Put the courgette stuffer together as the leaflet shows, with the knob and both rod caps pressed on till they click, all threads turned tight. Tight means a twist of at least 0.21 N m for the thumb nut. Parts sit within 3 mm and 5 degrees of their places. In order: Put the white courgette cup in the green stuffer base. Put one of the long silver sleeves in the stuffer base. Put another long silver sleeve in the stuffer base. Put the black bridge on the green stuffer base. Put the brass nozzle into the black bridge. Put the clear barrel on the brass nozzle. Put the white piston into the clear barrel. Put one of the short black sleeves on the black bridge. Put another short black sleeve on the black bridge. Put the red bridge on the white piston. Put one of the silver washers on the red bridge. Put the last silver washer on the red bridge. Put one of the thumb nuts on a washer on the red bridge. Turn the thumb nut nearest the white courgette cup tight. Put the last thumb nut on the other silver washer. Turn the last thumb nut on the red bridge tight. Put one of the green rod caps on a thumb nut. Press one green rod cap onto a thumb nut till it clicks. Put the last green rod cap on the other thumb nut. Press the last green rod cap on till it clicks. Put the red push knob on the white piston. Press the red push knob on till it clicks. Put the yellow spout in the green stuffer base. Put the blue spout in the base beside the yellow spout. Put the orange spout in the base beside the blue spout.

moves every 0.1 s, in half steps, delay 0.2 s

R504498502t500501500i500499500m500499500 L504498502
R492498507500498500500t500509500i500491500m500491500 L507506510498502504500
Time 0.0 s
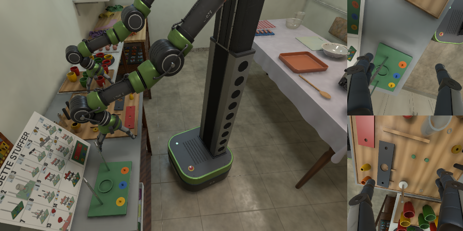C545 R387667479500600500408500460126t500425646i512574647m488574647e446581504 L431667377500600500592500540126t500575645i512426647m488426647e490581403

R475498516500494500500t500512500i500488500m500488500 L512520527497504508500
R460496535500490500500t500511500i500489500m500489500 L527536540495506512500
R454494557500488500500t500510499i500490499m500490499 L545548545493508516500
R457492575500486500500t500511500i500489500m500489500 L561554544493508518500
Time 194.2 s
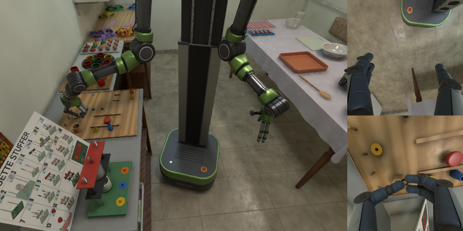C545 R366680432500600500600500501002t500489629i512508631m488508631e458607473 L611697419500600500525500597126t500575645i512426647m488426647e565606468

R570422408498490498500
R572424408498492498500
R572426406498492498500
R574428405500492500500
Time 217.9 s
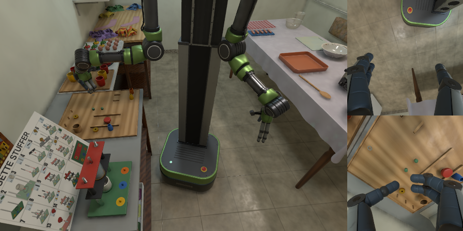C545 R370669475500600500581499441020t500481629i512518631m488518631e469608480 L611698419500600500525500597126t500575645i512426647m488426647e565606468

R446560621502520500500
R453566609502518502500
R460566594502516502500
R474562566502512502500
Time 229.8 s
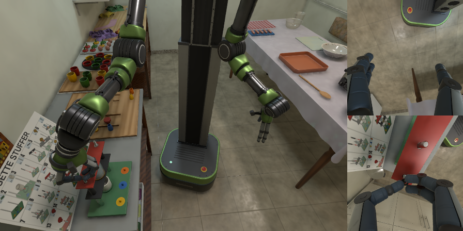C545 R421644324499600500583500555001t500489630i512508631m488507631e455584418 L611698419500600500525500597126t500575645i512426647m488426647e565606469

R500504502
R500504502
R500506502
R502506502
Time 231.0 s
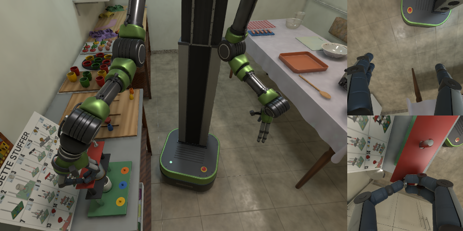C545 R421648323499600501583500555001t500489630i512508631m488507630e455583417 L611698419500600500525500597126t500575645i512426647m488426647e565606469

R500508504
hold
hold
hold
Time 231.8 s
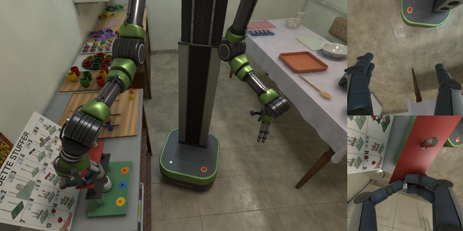C545 R421650323499600500583500555001t500489630i512508631m488506630e455583417 L611698419500600500525500597126t500575645i512426647m488426647e565606469

Rt500496500i500504500m500504500
Rt500495500i500505500m500505500
Rt500494500i500505500m500506500
Rm500505500
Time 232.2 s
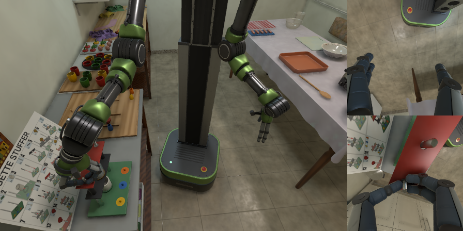C545 R421651324499600501583500555006t500486629i512511631m488509630e455583417 L611698419500600500525500597126t500575645i512426647m488426647e565606469

hold
Rt500498500
hold
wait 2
R502484502t500501500
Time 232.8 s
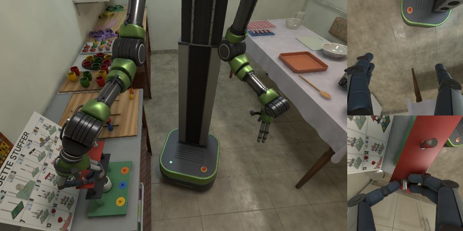C545 R421651324499600500583500555017t500481629i512515631m488515630e455583417 L611698419500600500525500597126t500575645i512426647m488426647e565606469

R502468502t500502500
R502448502t500503500
R500438502
R500440502
R500452502
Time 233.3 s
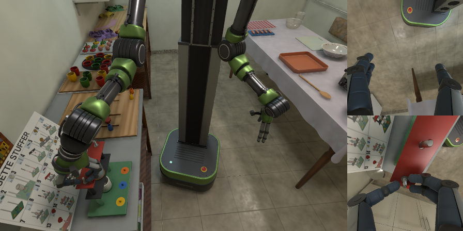C545 R421647323499600500583501555015t500482629i512515631m488515630e455584417 L611698419500600500525500597126t500575645i512426647m488426647e565606469

R500468504
hold
hold
hold
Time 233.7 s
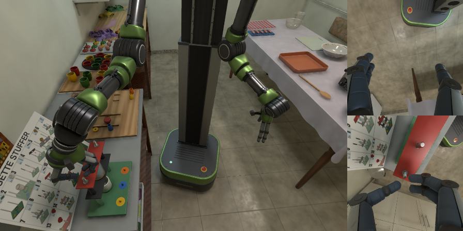C545 R421639323499600500583501555014t500484629i512515631m488515630e455584418 L611698419500600500525500597126t500575645i512426647m488426647e565606469

R500498502
hold
Rt500498503i500502502m500503503
Rt500485513i500515511m500515512
Rt500464518i500536517m500536517
Rt500451513i500548513m500548513
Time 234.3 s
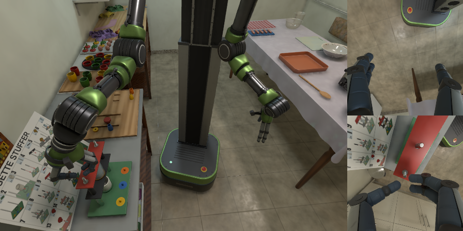C545 R421638324499600500583500555016t500482631i512516632m488516632e455584418 L611698419500600500525500597126t500575645i512426647m488426647e565606469

Rt500457505i500544505m500543505
Rt500474499
Rt500488498i500513498m500513498
hold
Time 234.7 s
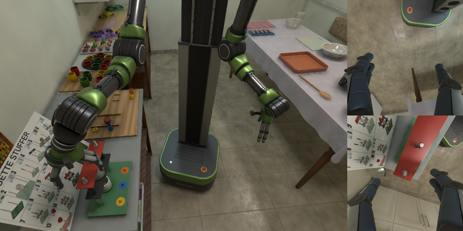C545 R421638324499600500583500555118t500432647i512567648m488566648e455584418 L611698419500600500525500597126t500575645i512426647m488426647e565606469

hold
R515500515498504500500t500508500i500492500m500492500
R530500532498510500500t500512500i500488500m500488500
R542506563500516500500
R542510589500522500500t500509499i500491499m500490499
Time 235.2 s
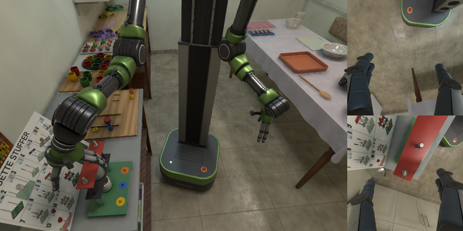C545 R421638324499600500584501555126t500426646i512572647m488572647e455584418 L611698419500600500525500597126t500575645i512426647m488426647e565606469

R527518614500526500500t500510499i500490499m500490499
R508524629500528500500t500511500i500489500m500489500
R483528637502530498500t500511500i500489500m500488500
R467530636502530498500t500512500i500488500m500488500
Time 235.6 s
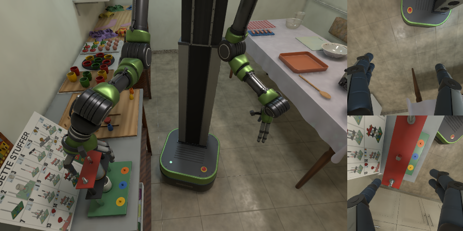C545 R428640336499600500589501545099t500440646i512557647m488557647e459593429 L611698419500600500525500597126t500575645i512426647m488426647e565606469

R455532633502530498500t500511500i500488500m500488500
R445532631500530500500t500511500i500488500m500488500
R440532628500530500500t500512500i500488500m500488500
R434532624500530500500t500512500i500489500m500489500
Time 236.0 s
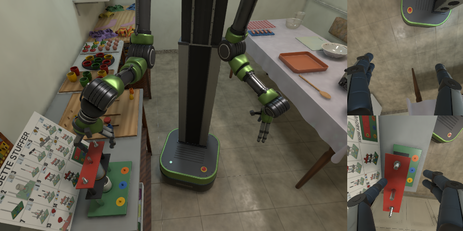C545 R424644357500600500595500530072t500454646i512544647m488543647e461602446 L611698419500600500525500597126t500575645i512426647m488426647e565606469

R430534622502530500500t500503500i500498500m500498500
R426534620502530500500t500502499i500497499m500497499
R422534617502530500500t500502500i500499500m500499500
R418534615500530502500t500504500i500497500m500497500
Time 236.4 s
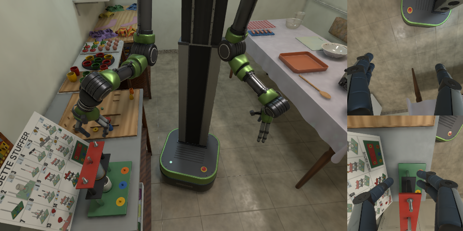C545 R413650378500600500599500513048t500467646i512532647m488532647e461606460 L611698419500600500525500597126t500575645i512426647m488426647e565606468

R417534613500530502500t500503500i500498500
R417534611500530502500i500499500m500499500
R415536609502530500500t500502500i500498500m500498500
R411536606502530500500t500501500i500499500m500499500
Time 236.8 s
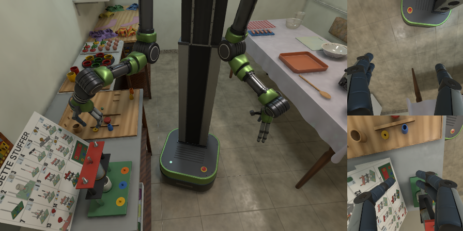C545 R400656396500600500600500496044t500469646i512530647m488530647e463607469 L611698419500600500525500597126t500575645i512426647m488426647e565606468

R409536606502530500500
R407538604500530502500
R407538604500530502500
R405540602500530502500
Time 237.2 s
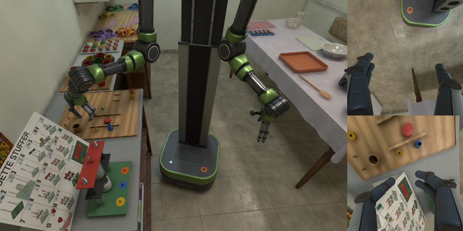C545 R386662413501600500598499480042t500470645i512529647m488529647e462608472 L611698419500600500525500597126t500575645i512426647m488426647e565606468

R403540600500530502500
R404542596502530502500
R402546594502530500500
R404548590502530500500
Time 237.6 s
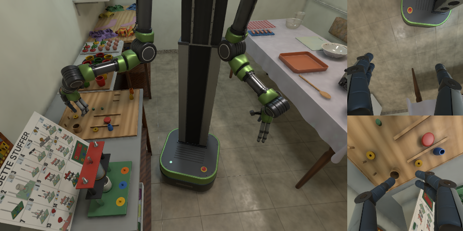C545 R370668430500600500593499463042t500470645i512529647m488529647e458607472 L611698419500600500525500597126t500575645i512426647m488426647e565606468

R411554582500528502500
R423556569500526502500
R447556549500520502500
R470548528 L502500502
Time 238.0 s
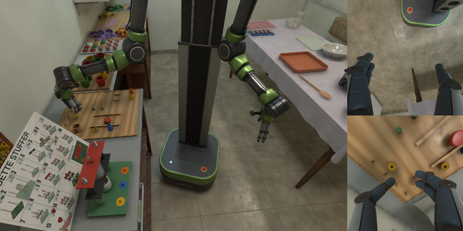C545 R354677444501600500586499448042t500470645i512529647m488529647e446605470 L611697419500600500525500597126t500575645i512426647m488426647e565606468

R489532513
R498516506
hold
hold
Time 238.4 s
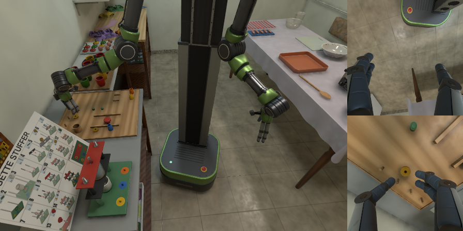C545 R347685450501600500581499441042t500470645i512529647m488529647e438602468 L611697419500600500525500597126t500575645i512426647m488426647e565606468

hold
hold
hold
R504498500
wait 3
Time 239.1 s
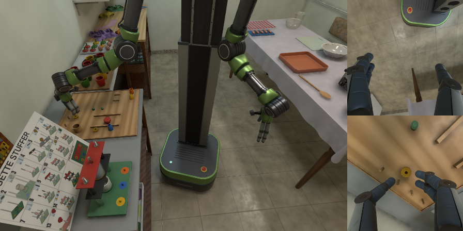C545 R347686451500600500581500441042t500470645i512529647m488529647e438602468 L611697419500600500525500597126t500575645i512426647m488426647e565606468

R502512500
R502528500
R502544500
R502550500
